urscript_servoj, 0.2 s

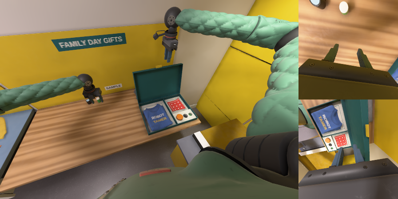R joints 106 61 -98 113 99 -93 -39, 703 -333 411, 0 0 -100, 100 1 0, 30. L joints 82 46 -99 104 79 -76 54, 757 206 118, 3 0 -100, -10 -99 0, 59. Torso joints 766. Base. Head -18 48. Camera 139 -25 723, 63 -21 -75, -31 -95 0
servoj([1.8528, 1.0707, -1.7021, 1.9730, 1.7365, -1.6207, -0.6794]) # right
rq_move(186) # right
servoj([1.4251, 0.8070, -1.7286, 1.8226, 1.3752, -1.3222, 0.9467]) # left
rq_move(119) # left
set_torso([0.766])
set_base([0.000, 0.000, 0.0000])
set_head([-0.3135, 0.8364])

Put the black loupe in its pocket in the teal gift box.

rq_move(185) # right
servoj([1.4232, 0.8321, -1.7272, 1.7520, 1.3759, -1.2994, 0.9068]) # left
set_base([0.000, 0.000, 0.0003])
